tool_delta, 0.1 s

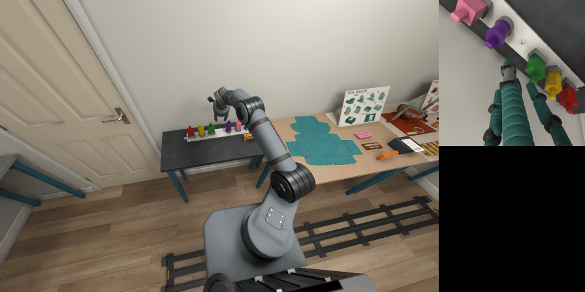R 7 686 789, -3 88 48, 7 48 -88, 53. Base. Head -9 52. Camera 882, 0 79 61, 100 0 0

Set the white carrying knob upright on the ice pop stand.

R551517491501505507500 B500500500
